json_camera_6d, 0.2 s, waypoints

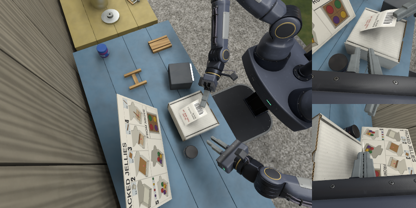R 204 2 751, -31 95 -1, -40 -14 -91, 0. L 222 148 691, -53 -39 75, 76 -62 21, 14. Base. Camera 861, -1 -33 -94
{"right": {"position": [0.204, 0.002, 0.751], "rotation": [0.862, 0.277, -0.425, -0.402, -0.139, -0.905], "gripper": 0.000}, "left": {"position": [0.222, 0.148, 0.691], "rotation": [-0.388, -0.679, -0.624, 0.757, -0.621, 0.205], "gripper": 0.014}, "base": [0.000, 0.000, 0.000]}

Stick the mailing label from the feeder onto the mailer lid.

{"right": {"position": [0.211, 0.006, 0.771], "rotation": [0.861, 0.278, -0.426, -0.403, -0.139, -0.905], "gripper": 0.000}, "left": {"position": [0.222, 0.149, 0.691], "rotation": [-0.388, -0.679, -0.623, 0.757, -0.621, 0.205], "gripper": 0.014}, "base": [0.000, 0.000, 0.000]}
